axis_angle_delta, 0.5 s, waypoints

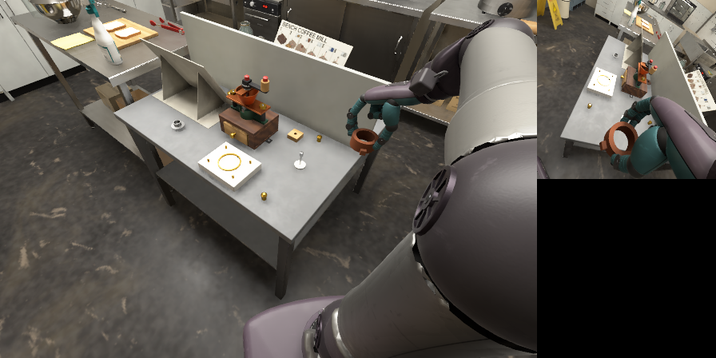R 400 -125 1126, -8 12 -99, 89 46 -2, 45, tips 15 14 124, 24 75 125, 6 75 125, -10 43 56, -22 42 51. Base. Head -9 50. Camera 17 144 1484, 63 -10 -77, -15 -99 0

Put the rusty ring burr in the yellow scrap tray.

position: 0.0 -0.1 0.0; rotation: 0.93 0.34 -0.13 0.1; gripper: 3.0; thumb: 0.3 3.2 -0.8; index: -0.2 -1.6 -0.4; middle: 0.0 -1.6 -0.5; ring: 0.0 0.0 0.0; little: 0.1 -0.1 0.1
base: 1.2 -4.7 2.0
